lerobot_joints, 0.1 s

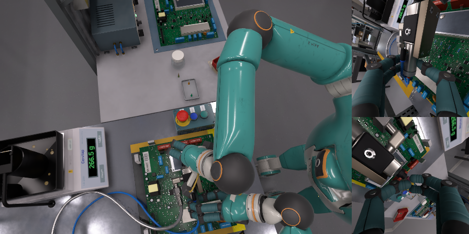R joints 130 51 -87 98 -92 102 -73, 547 -141 150, 30 -39 -87, 74 -48 47, 0, tips 0 -7 129, 12 7 130, -12 5 129. L joints 90 38 -51 125 31 -99 101, 536 -10 119, 78 -21 -59, -62 -35 -70, 22, tips 0 20 145, 12 -18 146, -12 -20 146. Torso joints 413. Camera 571 -29 737, -4 -35 -93, -98 19 -3
{"right_j1.pos": 130.4, "right_j2.pos": 51.1, "right_j3.pos": -87.4, "right_j4.pos": 97.7, "right_j5.pos": -92.2, "right_j6.pos": 101.9, "right_j7.pos": -73.5, "right_grip.pos": 0, "right_thumb_x.pos": 0.0, "right_thumb_y.pos": -7.1, "right_thumb_z.pos": 129.1, "right_index_x.pos": 11.5, "right_index_y.pos": 6.6, "right_index_z.pos": 130.3, "right_middle_x.pos": -11.5, "right_middle_y.pos": 4.6, "right_middle_z.pos": 129.4, "left_j1.pos": 90.2, "left_j2.pos": 38.0, "left_j3.pos": -51.4, "left_j4.pos": 124.6, "left_j5.pos": 30.6, "left_j6.pos": -98.8, "left_j7.pos": 100.9, "left_grip.pos": 18, "left_thumb_x.pos": 0.0, "left_thumb_y.pos": 20.4, "left_thumb_z.pos": 145.1, "left_index_x.pos": 11.5, "left_index_y.pos": -18.2, "left_index_z.pos": 145.9, "left_middle_x.pos": -11.5, "left_middle_y.pos": -19.6, "left_middle_z.pos": 146.1, "t1.pos": 412.7}

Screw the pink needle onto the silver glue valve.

{"right_j1.pos": 130.4, "right_j2.pos": 51.1, "right_j3.pos": -87.4, "right_j4.pos": 97.7, "right_j5.pos": -92.2, "right_j6.pos": 101.9, "right_j7.pos": -73.5, "right_grip.pos": 0, "right_thumb_x.pos": 0.0, "right_thumb_y.pos": -5.6, "right_thumb_z.pos": 128.6, "right_index_x.pos": 11.5, "right_index_y.pos": 3.5, "right_index_z.pos": 128.2, "right_middle_x.pos": -11.5, "right_middle_y.pos": 5.2, "right_middle_z.pos": 129.3, "left_j1.pos": 90.3, "left_j2.pos": 37.9, "left_j3.pos": -51.4, "left_j4.pos": 124.7, "left_j5.pos": 30.5, "left_j6.pos": -99.2, "left_j7.pos": 101.4, "left_grip.pos": 6, "left_thumb_x.pos": 0.0, "left_thumb_y.pos": -7.8, "left_thumb_z.pos": 131.1, "left_index_x.pos": 11.5, "left_index_y.pos": 0.2, "left_index_z.pos": 139.0, "left_middle_x.pos": -11.5, "left_middle_y.pos": 4.6, "left_middle_z.pos": 135.0, "t1.pos": 412.8}
